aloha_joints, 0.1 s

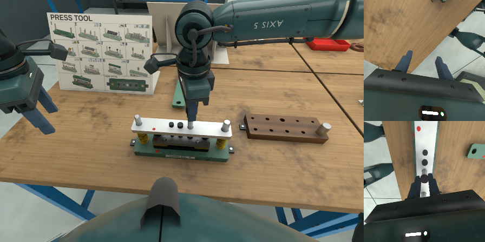R joints 107 25 -102 104 -76 82 -18, 415 -57 1012, 0 0 -100, 100 8 0, 20. L joints 117 62 -107 116 -76 91 -22, 398 271 1042, 0 0 -100, -96 -28 0, 60. Torso joints 399. Base. Head -5 48. Camera 108 -7 1325, 67 -6 -74, -9 -100 0
[2.035, 1.087, -1.866, 2.020, -1.332, 1.586, -0.381, 0.54, 1.876, 0.434, -1.780, 1.818, -1.321, 1.434, -0.317, 0.18, 0.399, 0.000, 0.000, 0.000, -0.087, 0.837]

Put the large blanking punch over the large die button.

[2.035, 1.088, -1.866, 2.020, -1.332, 1.586, -0.381, 0.54, 1.852, 0.435, -1.795, 1.826, -1.349, 1.409, -0.310, 0.00, 0.398, 0.000, 0.000, 0.000, -0.088, 0.837]
